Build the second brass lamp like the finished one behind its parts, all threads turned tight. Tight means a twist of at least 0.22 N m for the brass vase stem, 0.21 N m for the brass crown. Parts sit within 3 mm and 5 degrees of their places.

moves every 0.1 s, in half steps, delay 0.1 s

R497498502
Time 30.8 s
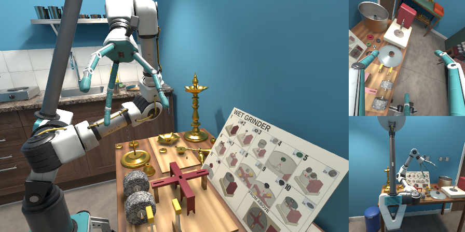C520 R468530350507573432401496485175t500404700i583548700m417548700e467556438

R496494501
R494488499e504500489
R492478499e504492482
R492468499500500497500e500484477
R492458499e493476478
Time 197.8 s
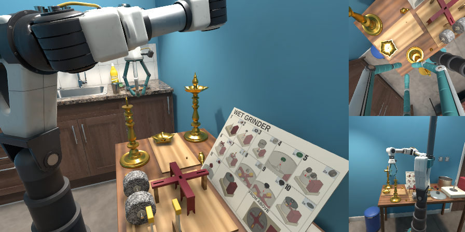C520 R456551464500600499423499437033t500477699i519511699m481511699e524477408

R542618556i502501501m498501501e501554512
R540620555
R540618555503500500500
R539618553
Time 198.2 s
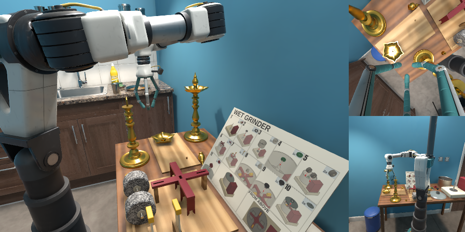C520 R464571474500600499423499437035t500476700i520512699m480512700e523486410

R541618552
R542618553
R539618553
R537614550
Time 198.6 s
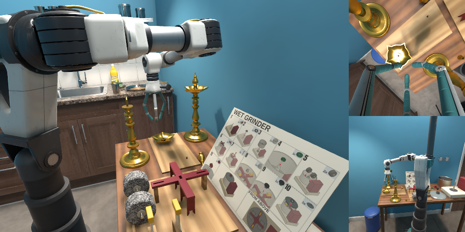C520 R471591484499600499423499437035t500476700i520512699m480512700e522496414

R527596537
R517572522
R507542509
hold
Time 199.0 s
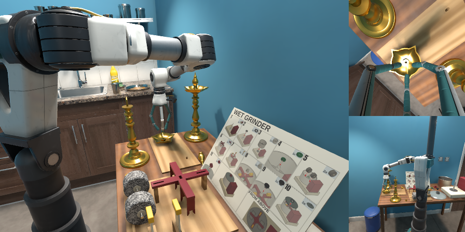C520 R477608491499600499423499437035t500476700i520512699m480512700e518506418

hold
R497498500
hold
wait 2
R496522498
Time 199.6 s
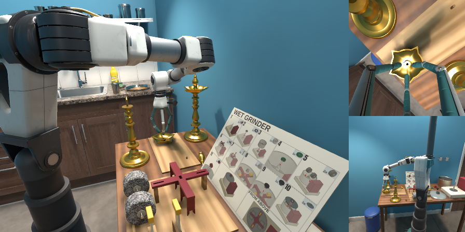C520 R477611491500600500423500437035t500476700i520512699m480512700e518507418

R493546498e491520507
R495560497
R496550498502500499500
R498530497
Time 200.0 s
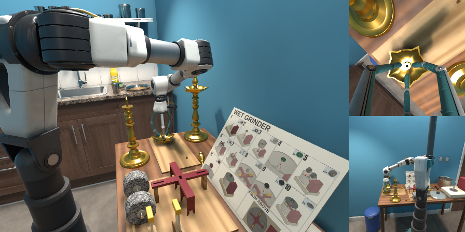C520 R477618491500600500423499437035t500476700i520512699m480512700e516510419

R496512498
hold
R497500500t500503500i498498500m502498500
Rt500506500i496497500m504497500
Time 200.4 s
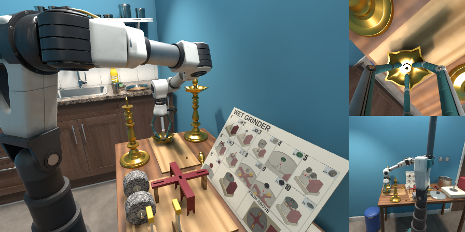C520 R477621491500600500423500437035t500476700i520512700m480512700e516512419

Ri496497500m504497500
Rt500506500i496498500m505498500
Rt500506500i499500500m505498500
Rt500501500m505498500
Rt500508497i488493496m510494496
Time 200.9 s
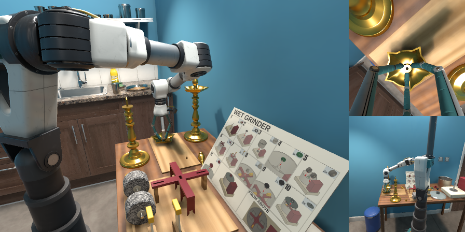C520 R477621491500600500423500437024t500483700i517510700m485509700e516512420

Rt500515494i479487492m518488492
Rt500517494i477487491m520488491
Rt500516494
Rm520488491
hold
Ri478487491m521488491
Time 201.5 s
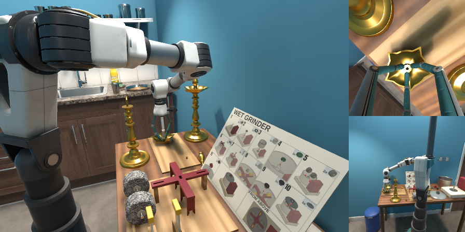C520 R477621491500600500423500437020t500485698i516509700m486508699e516512420

Ri482490493m517491493
Rt500512496i481490492m519491492
R499500498t500513495i479489491m520490491
R499496498t500514495i478488491m522489491
R497488500t500515494i477487490m523488490
R496478498t500517494i475487489m524487489
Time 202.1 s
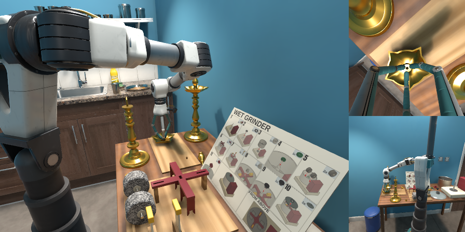C520 R477621491500600500423500437014t500488697i513507698m488506698e516511420

R495458497t500516494i476487489m524488489
R492434493500502500500t500518493i473485488m527486488
R487408487500506500500
R480384478500510500500
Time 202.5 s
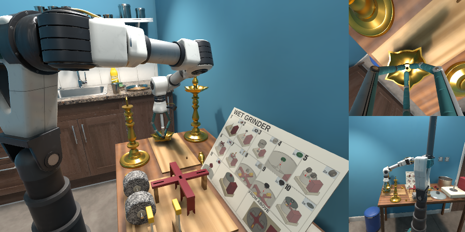C520 R476616491500600500422500437014t500489697i513507698m488506698e517509419

R474366470500512500500i473485487m527486487
R470358465500514500500
R472356464499514498500e517432479
R472358464499514498500e514430479
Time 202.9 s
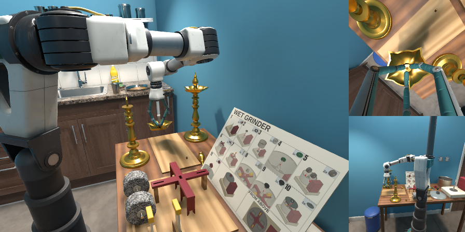C520 R473596487500600501419500442014t500489697i513507699m488506699e521499415

R472358464497514500500e514432479
R469358463498514501500e511436476
R470358462498514501500e507442479
R469358463500514500500e506438478
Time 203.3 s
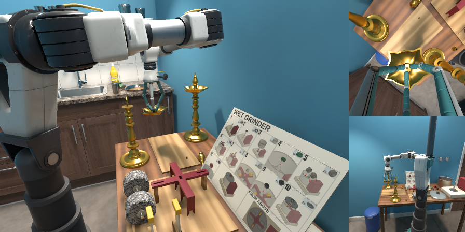C520 R469573481500600500414501449014t500489697i513507699m488506699e523487412

R465362459500514500500e501440482
R458368449500514500500e500440480
R447386432498516501500
R433412415498516501500
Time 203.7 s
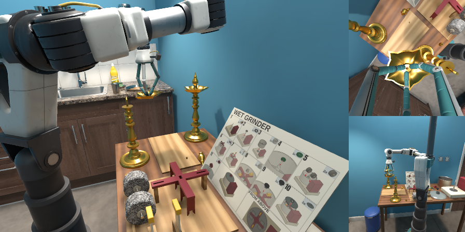C520 R464550474500600501410501456014t500489697i513507699m488506699e523477408

R424442400499516498500
R415470391499514498500
R422490401499512498500
R439510423498510501500
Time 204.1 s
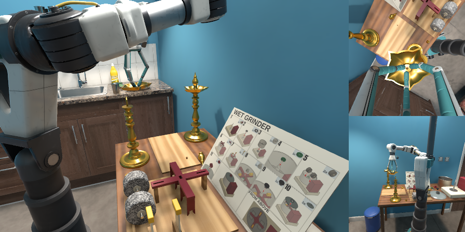C520 R452538459501600501406501465014t500489697i513507699m488506699e523470406

R463514453e502498496
R481510476
R491502492
hold
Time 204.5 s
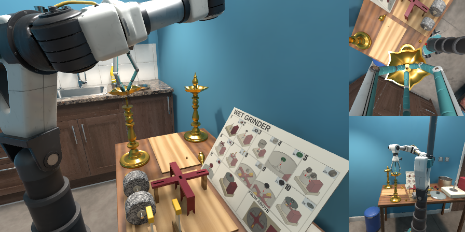C520 R444540449500600500405500469014t500489697i513507699m488506699e522469407

hold
hold
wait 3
R499506498500498503500
R500514497500494503500
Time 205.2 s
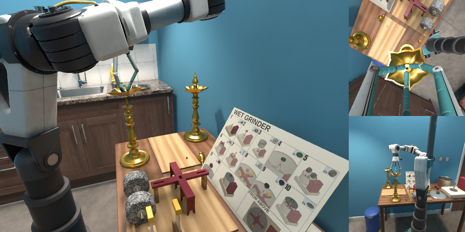C520 R444541449500600500405500469014t500489697i513507699m488506699e522469407

R502520496500494503500
R500518497500496503500
hold
hold
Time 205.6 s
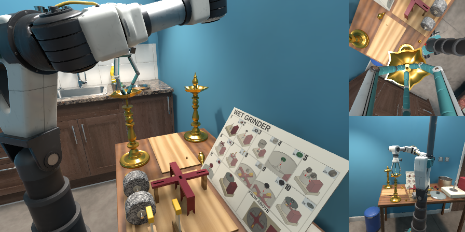C520 R445544448498600500406498466014t500489697i513507699m488506699e523471406

hold
hold
R497514500
R497530500
R496542498
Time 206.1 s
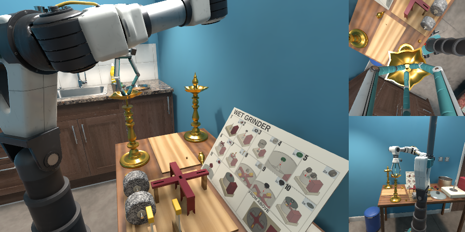C520 R445545448498600500406498466014t500489697i513507699m488506699e523472406

R496540498
R496530498
R498522497i474485487m526486487
Rt500511496i481489492m519491492
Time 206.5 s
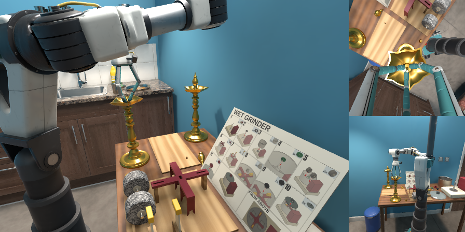C520 R445552448498600499406498466014t500489697i513507699m488506699e524476407

Rt500499500i495497498m504499498
Rt500490502i505503501m494505501
Rt500488502i507504501m492506501
Ri508505501m492506501
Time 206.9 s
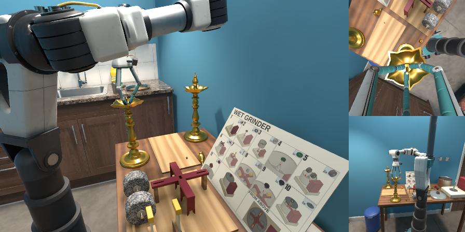C520 R445554448498600499406498466016t500486698i513507698m488506698e524476407

Rt500498500i503502500m497502500
hold
Rt500501500
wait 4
R497500500
hold
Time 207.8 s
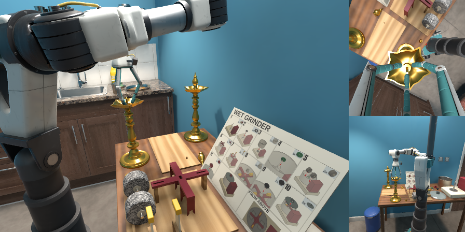C520 R445554448498600499406498466033t500478699i520511699m480511699e524476407

hold
hold
R496474498t500496500i503502500m497501500
R495448491
R490432465498504501500m498501500
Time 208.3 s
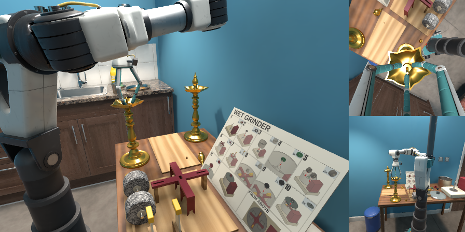C520 R445554448498600499406498466034t500477699i520512699m480512699e524476407

R481436431497506505500e515474460
R475456400496510508500e520480448
R471478383495512509500
R470500374493514511500
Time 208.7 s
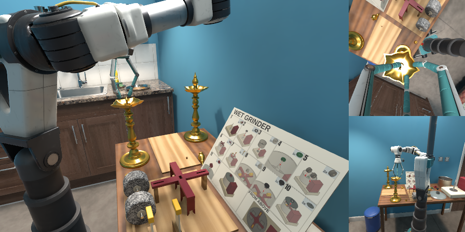C520 R443543439495600499405495469039t500474699i523513699m478513699e525471402

R471518375491514512500
R474546389491514512500
R478574408490516513500
R485602438490516513500
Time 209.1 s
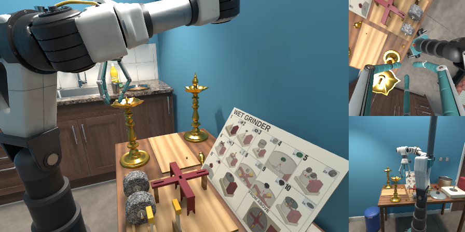C520 R438546419489599496403488477039t500474699i523513699m478513699e530473394

R491618466491514512500e527580466
R497628487493514511500e519580470
R502630496493512511500
R507632502495512509500
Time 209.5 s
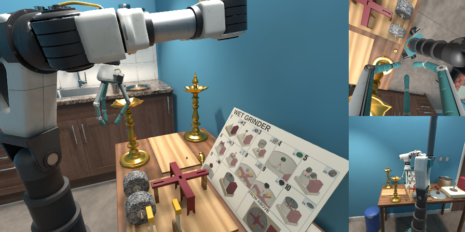C520 R436564411481598492403480486039t500474699i523513699m478513699e533485391

R514630504495512509500
R521630507495514509500e515564448
R526628507495514509500
R532626508495512509500
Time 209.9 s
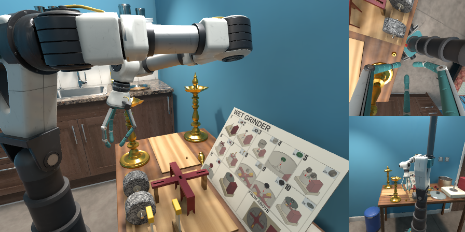C520 R438586411475596490404474494039t500474699i523513699m478513699e535499385

R535620508496512508500
R526600507498508507500
R517574505500506503500
R504542502
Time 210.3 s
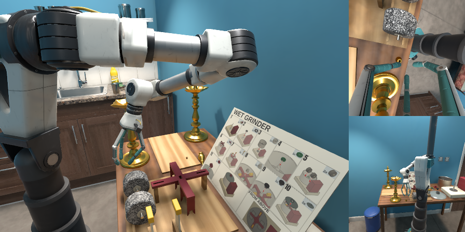C520 R443607413469594488405469502039t500474699i523513699m478513699e536507378

R500518500
hold
hold
R497498500
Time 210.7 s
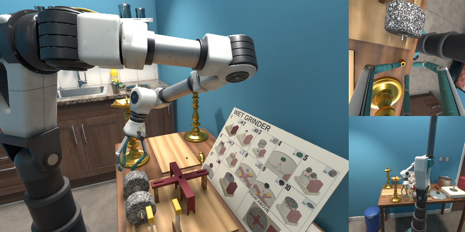C520 R444612413468594489405468503039t500474699i523513699m478513699e536510378

R497498500500500500500
hold
hold
R497524500t500502500i498499500m502499500e500504503
R497548500i496498499m504498499e496516508
